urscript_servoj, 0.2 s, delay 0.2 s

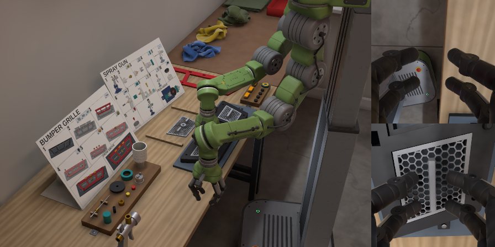R joints -46 3 36 51 145 111 25, 392 128 61, -1 0 -100, -97 26 1, 28, tips 18 -23 147, 18 22 147, -18 21 147, -18 -22 147. L joints 47 -12 43 74 132 131 -110, 346 481 117, 0 0 -100, 96 -27 0, 29, tips 18 23 146, 18 -23 146, -18 -23 146, -18 23 146. Torso joints 833. Base. Camera 225 1590 1209, 14 -80 -58, -99 -17 0
servoj([-0.8005, 0.0602, 0.6340, 0.8869, 2.5267, 1.9329, 0.4388]) # right
rq_move(198) # right
set_thumb([0.018, -0.023, 0.147]) # right
set_index([0.018, 0.022, 0.147]) # right
set_middle([-0.018, 0.021, 0.147]) # right
set_ring([-0.018, -0.022, 0.147]) # right
servoj([0.8178, -0.2067, 0.7419, 1.2854, 2.3052, 2.2938, -1.9243]) # left
rq_move(195) # left
set_thumb([0.018, 0.023, 0.146]) # left
set_index([0.018, -0.023, 0.146]) # left
set_middle([-0.018, -0.023, 0.146]) # left
set_ring([-0.018, 0.023, 0.146]) # left
set_torso([0.833])
set_base([0.000, 0.000, 0.0000])

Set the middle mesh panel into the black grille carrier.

servoj([-0.7461, -0.0005, 0.7322, 0.9288, 2.4627, 2.0520, 0.3215]) # right
rq_move(166) # right
set_thumb([0.019, -0.030, 0.147]) # right
set_index([0.018, 0.030, 0.147]) # right
set_middle([-0.018, 0.030, 0.147]) # right
set_ring([-0.018, -0.030, 0.147]) # right
servoj([0.8167, -0.2070, 0.7421, 1.2859, 2.3048, 2.2939, -1.9234]) # left
set_index([0.018, -0.024, 0.146]) # left
set_middle([-0.018, -0.024, 0.147]) # left
set_ring([-0.018, 0.024, 0.147]) # left
set_base([0.000, 0.000, 0.0001])
